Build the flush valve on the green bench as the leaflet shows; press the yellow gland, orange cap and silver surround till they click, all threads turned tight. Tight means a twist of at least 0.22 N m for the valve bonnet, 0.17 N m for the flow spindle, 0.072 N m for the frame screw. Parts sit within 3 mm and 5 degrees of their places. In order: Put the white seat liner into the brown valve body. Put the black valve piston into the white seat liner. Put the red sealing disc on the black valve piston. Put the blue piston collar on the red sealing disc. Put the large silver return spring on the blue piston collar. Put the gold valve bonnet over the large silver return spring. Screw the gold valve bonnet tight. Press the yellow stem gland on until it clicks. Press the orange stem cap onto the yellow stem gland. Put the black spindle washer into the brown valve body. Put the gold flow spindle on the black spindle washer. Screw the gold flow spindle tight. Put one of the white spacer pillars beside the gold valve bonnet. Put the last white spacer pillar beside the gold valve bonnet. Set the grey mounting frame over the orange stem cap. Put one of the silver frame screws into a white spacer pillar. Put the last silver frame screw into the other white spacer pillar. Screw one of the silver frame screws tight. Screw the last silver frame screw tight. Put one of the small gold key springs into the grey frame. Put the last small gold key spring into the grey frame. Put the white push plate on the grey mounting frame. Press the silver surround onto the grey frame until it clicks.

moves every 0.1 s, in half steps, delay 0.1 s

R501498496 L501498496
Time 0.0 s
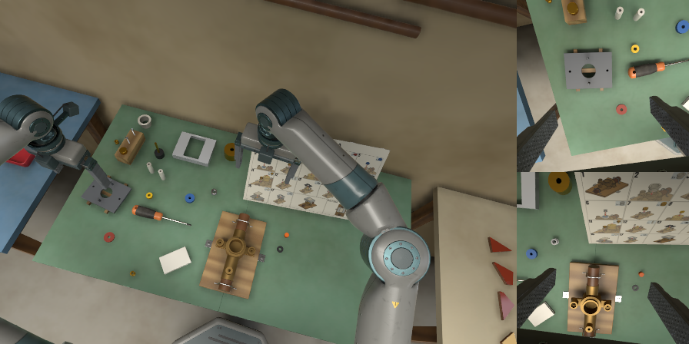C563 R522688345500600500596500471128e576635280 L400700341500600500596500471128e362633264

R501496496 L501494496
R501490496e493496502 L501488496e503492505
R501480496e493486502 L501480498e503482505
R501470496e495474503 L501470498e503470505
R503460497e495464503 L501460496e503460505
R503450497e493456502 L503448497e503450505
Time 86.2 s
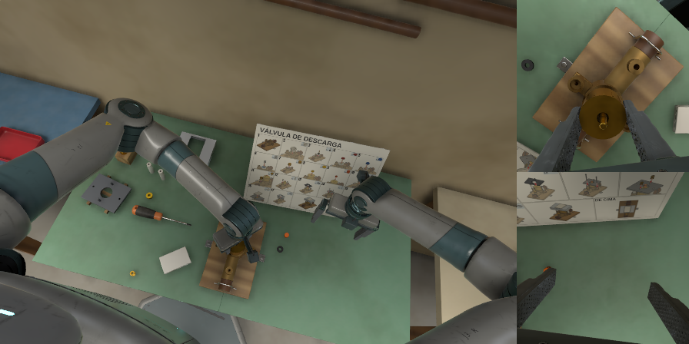C563 R582726319500600500593500464128e618614256 L507737307500600500412500452057e438652354

L498500498500638498500
L498500498500640498500
L498498498500640498500
L498498498500640498500
L498498498500640498500
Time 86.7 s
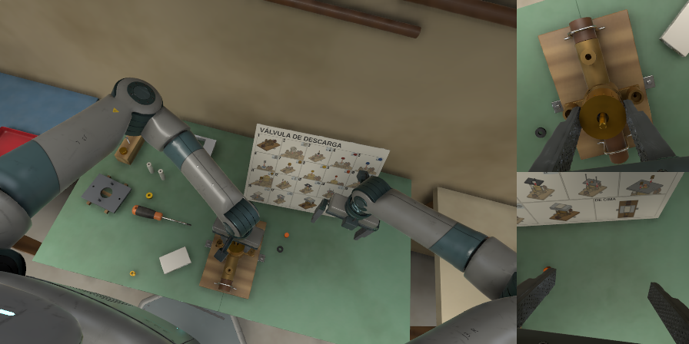C563 R582726319500600500593500464128e618614256 L507737306500600500410500544057e445639357

L498498498500640498500
L498498498500640500500
L498498498500640500500
L496500499500626500510
L496500499500552500500
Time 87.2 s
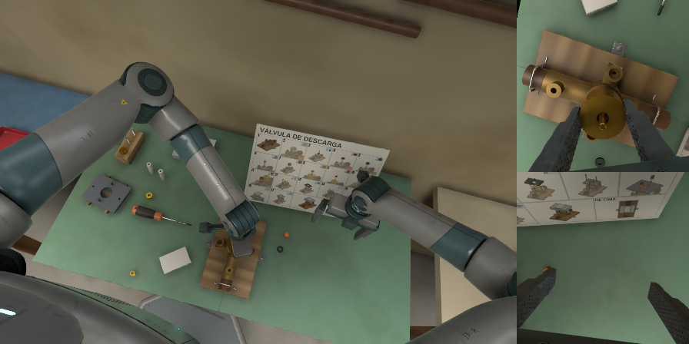C563 R582726319500600500593500464128e618614256 L507737306500600500485500599057e453628357

L498500498500466500500
L498498498500398500500
L498498500500366500500
L496498501500356500500
L498498498500352500500
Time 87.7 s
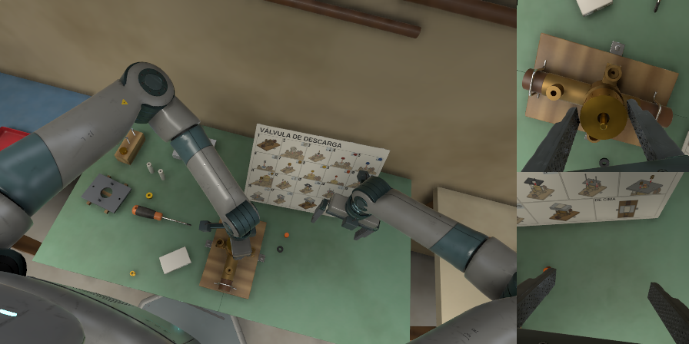C563 R582726319500600500593500464128e618614256 L507737306500600500471500596067e451630357

L498498498500352500500
L498498498502352500500e466558494
L498498500502352500500
L498498498502352500500
L498500498500350500500
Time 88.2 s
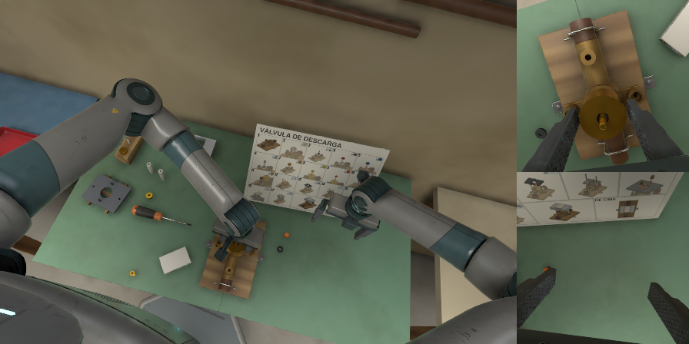C563 R582726319500600500593500464128e618613256 L507737306500600500403500526067e444642356

L496500499500350500500
L496500501500350500500
L496498501502352500500
L498498498502352500500e473564471
L498498498502352500500
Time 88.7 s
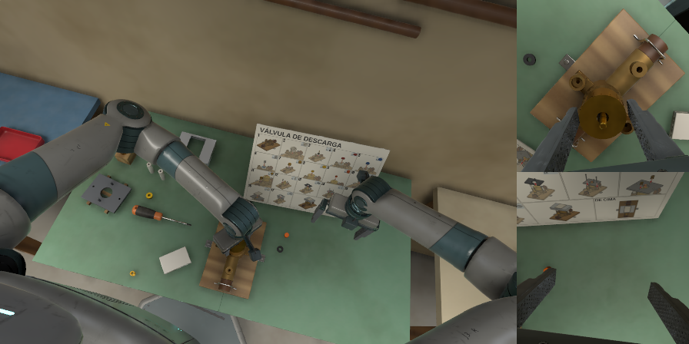C563 R582726319500600500593500464128e618613256 L506737307500600499428500430067e436655352

L498500498500352500500
L498500498500352500500
L498500498500352500500
L498498498500352500500e481568453
L496498499500350500500
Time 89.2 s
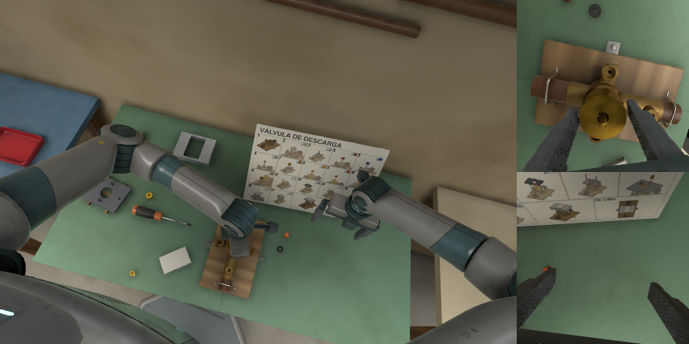C563 R582726319500600500593500464128e618613256 L507737306500600500522500402067e431669345

L496498499502350500500
L496498499502352500500
L498498498500360500500e490562437
L498500498500398500500
L498500498500440500500
